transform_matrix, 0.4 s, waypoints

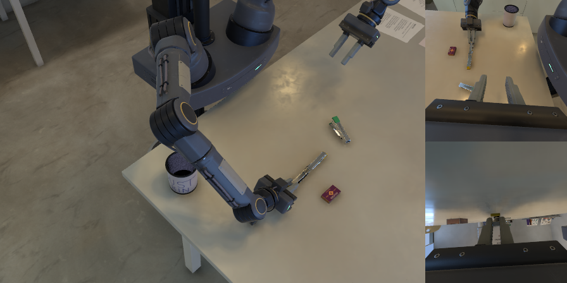R 522 -168 771, 0 88 -47, -100 0 0, 12. L 401 164 986, -6 -76 -65, -100 9 0, 36. Base. Camera 864 -846 1923, -43 43 -79, 71 70 0
right matrix: -0.003 -1.000 -0.002 0.522 -0.469 0.000 0.883 -0.168 -0.883 0.004 -0.469 0.771; gripper: 0.012
left matrix: -0.057 -0.996 -0.063 0.401 -0.643 0.085 -0.761 0.164 0.763 -0.003 -0.646 0.986; gripper: 0.036
base: 0.000 0.000 0.000

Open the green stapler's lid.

right matrix: -0.003 -1.000 -0.001 0.521 -0.473 0.001 0.881 -0.169 -0.881 0.003 -0.473 0.770; gripper: 0.030
left matrix: -0.058 -0.996 -0.062 0.401 -0.644 0.085 -0.760 0.164 0.763 -0.004 -0.647 0.986
